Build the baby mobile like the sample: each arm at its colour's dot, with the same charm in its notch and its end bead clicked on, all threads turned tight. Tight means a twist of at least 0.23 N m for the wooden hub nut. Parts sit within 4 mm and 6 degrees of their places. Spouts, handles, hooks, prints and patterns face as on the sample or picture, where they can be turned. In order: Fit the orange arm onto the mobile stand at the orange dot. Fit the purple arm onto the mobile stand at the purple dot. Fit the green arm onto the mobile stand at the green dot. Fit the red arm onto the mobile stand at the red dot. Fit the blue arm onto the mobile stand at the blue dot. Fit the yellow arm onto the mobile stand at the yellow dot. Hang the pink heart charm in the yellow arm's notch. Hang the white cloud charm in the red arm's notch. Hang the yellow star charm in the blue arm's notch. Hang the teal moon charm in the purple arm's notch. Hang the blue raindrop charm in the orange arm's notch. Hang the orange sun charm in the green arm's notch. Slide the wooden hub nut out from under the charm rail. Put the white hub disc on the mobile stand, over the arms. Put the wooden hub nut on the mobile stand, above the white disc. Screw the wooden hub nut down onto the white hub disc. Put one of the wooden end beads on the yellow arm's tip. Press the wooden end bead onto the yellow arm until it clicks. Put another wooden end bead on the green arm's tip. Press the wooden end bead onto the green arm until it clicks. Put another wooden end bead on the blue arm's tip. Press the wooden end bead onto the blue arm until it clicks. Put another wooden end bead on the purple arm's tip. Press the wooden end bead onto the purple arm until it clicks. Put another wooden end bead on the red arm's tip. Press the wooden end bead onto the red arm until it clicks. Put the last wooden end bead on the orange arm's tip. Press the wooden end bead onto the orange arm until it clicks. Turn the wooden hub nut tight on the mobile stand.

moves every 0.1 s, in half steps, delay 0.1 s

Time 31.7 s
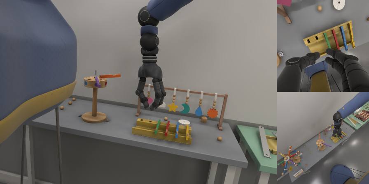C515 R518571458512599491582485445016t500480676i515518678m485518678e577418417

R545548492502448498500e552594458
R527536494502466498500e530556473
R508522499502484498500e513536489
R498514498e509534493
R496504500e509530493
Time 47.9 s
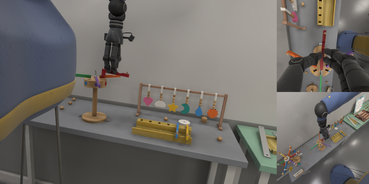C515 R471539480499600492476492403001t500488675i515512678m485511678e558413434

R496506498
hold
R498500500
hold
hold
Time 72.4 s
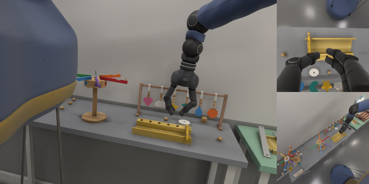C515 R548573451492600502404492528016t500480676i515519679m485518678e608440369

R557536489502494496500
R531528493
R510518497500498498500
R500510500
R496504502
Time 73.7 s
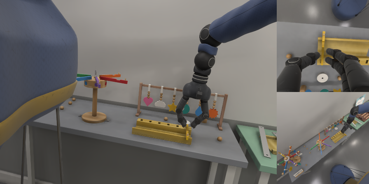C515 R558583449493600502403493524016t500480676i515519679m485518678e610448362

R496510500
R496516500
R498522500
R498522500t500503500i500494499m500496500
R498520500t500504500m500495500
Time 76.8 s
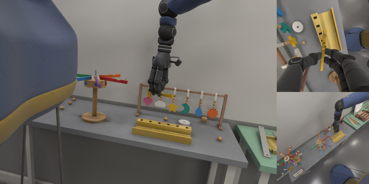C515 R521555477497600493457493410001t500487675i515511677m485510678e587425407

R408434564500408500500
R408432564500408498500e411440583
R406432562500408500500e405436576
R406434562500408500500e404438568
R406442560502408500500e402448562
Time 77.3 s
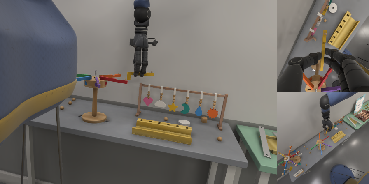C515 R497538495503600493539492408001t500487675i515511677m485510678e563409428

R403452556502408500500e403454556
R398468545502408500500
R391486529500408500500
R385502512500408500500
R380514498502408500500e410484542
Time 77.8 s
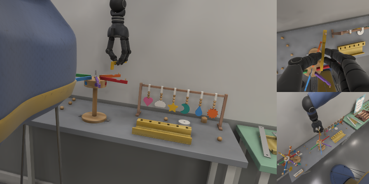C515 R472532505507600496591492460001t500487675i515511677m485510678e542400439

R389520486502416500500
R403520484502428500500
R429522486500448502500
R455520490500466502500
R478516494500484502500
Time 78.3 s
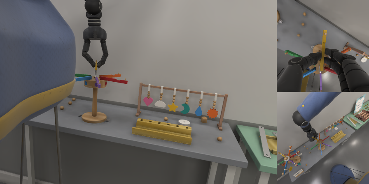C515 R448537503508600502597492523001t500487675i515511677m485510678e522397448

R492510497
R498506500
R498502500
hold
R496498498
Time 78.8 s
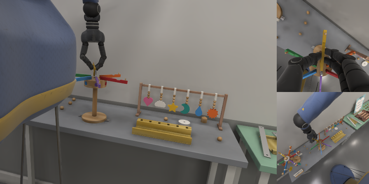C515 R447540502507600502596493527001t500487675i515511677m485510678e520399449

Rt500526486i500477489m500477488
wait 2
R498500500500498496500
R498502500501496494500
R496506500501496494500
R496508500501498492500
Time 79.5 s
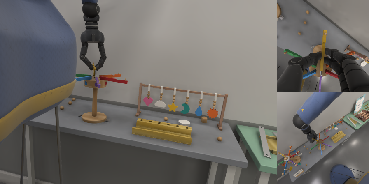C515 R447541503509600502595490529001t500487675i515511677m485510678e517398450

R498514500
R498518500500498496500
R498522498
R496522498500500498500
R498516498
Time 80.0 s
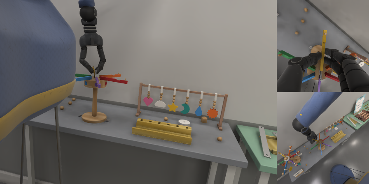C515 R447545503513599503594487530001t500487675i515511677m485510678e514400452

R498510500
hold
hold
hold
Rt500514494i500488495m500488494
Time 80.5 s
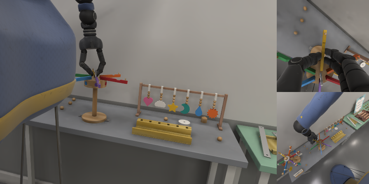C515 R447548503513599503594487530001t500487675i515511677m485510678e513403453

Rt500499500i500499500m500499500
Rt500498500i500501500m500501500
Rt500498500i500503500m500502500
Rt500498500i500504500m500504500
Rt500498500
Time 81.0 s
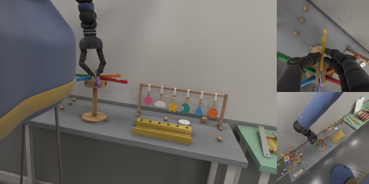C515 R447548503513599503594487530008t500483676i515514678m485513678e513403453

Ri500503500m500503500
Ri500503500m500504500
Rt500499501
Rt500498501
hold
hold
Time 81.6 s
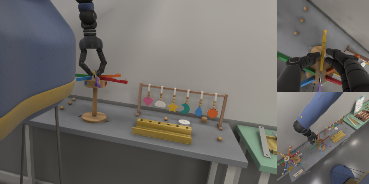C515 R447548503513599503594487530015t500480677i515518678m485518678e513402453

R498494498
R498486498
R501476494498508498500
R503466488496520498500
R512460479492536495500t500496500i500504500m500504500
R525458470487554493500e506494495
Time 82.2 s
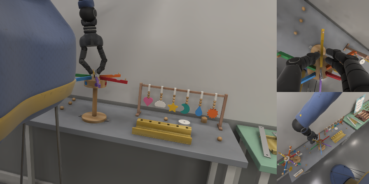C515 R447544502514599500596486524015t500480677i515518678m485518678e514400452

R535460463481570492500e521504494
R548462456478580494500e545516490
R556464451476584498500e560504479
R563466449476586502500e577500468
R564470453476584504500
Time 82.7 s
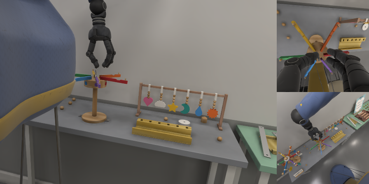C515 R460533490509596474589480459023t500476677i515522678m485522678e529399446

R566478461475582508500e621540452
R566490476477582510500e625552445
R563500489481578512500e628566439
R562510501485574515500e630582431
R563518509486574517500e627594423
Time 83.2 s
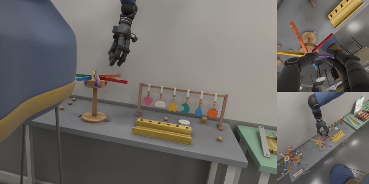C515 R475530484479590461547474416023t500476677i515522678m485522678e555409434

R569524520488572519500e622598412
R578528531492570519500
R587530544496568518500
R594532554499562516500
R597532561501558516500
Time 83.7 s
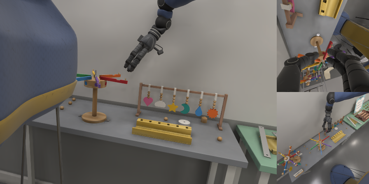C515 R494536491445580478492468406023t500476677i515522678m485522678e586432411

R591532560503552514500
R582532553503544512500
R561526539503534508500
R538522525503524506500e517528471
R515518513504512502500e507518489
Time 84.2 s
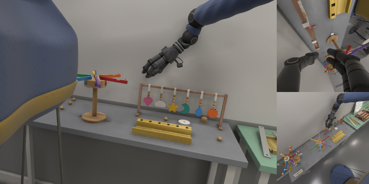C515 R517545506432573504457464417023t500476677i515522678m485522678e598449395

R504512504
R496510500
R496506500
hold
hold
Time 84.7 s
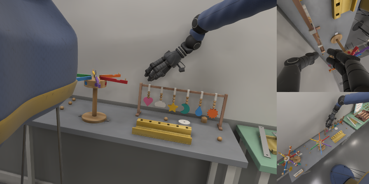C515 R519549508431572509453465419023t500476677i515522678m485522678e599452393

hold
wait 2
R498502498
R496508498
R496516500
R496522500
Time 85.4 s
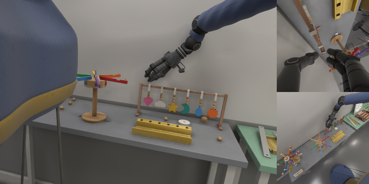C515 R519550508431572509453465419023t500476677i515522678m485522678e599452393

R496526500
R496526498t500505500i500496500m500495500
R498520498i500495500
R498512498t500505500m500495500
Rt500505500i500495500m500494500
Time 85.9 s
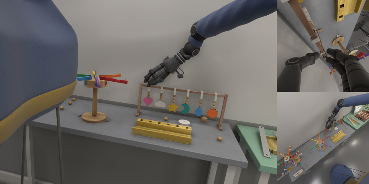C515 R519557508431572509453465419017t500480677i515519678m485519678e598455394

Rt500505500i500495500m500495500
Rt500505500i500495500m500494500
Rt500500499i500500499m500494500
Rt500499499i500500499m500494499
Rt500503499i500497499m500499499
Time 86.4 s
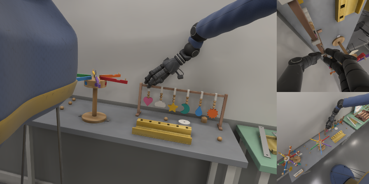C515 R519558508431572509453465419007t500483677i515516678m485510678e598456394

Rt500507499i500494499m500499499
Rt500510497i500492498m500497498
Ri500491497
R498494498
R496492498
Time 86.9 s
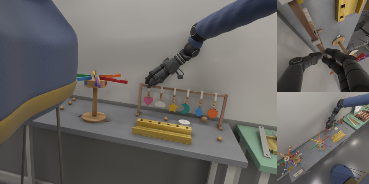C515 R519558508431572509453465419003t500486677i515516679m485506676e598456394

R496488498
R496484498
R497480494
R497480492
R495480486
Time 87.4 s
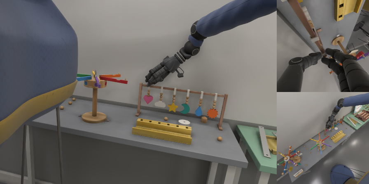C515 R518555507431572509453465419002t500486676i515516679m485506676e598455394

R492478481
R482468478500502500500
R472454477500504500500
R456440478500508500500e512484477
R439430483500510500500e510482483
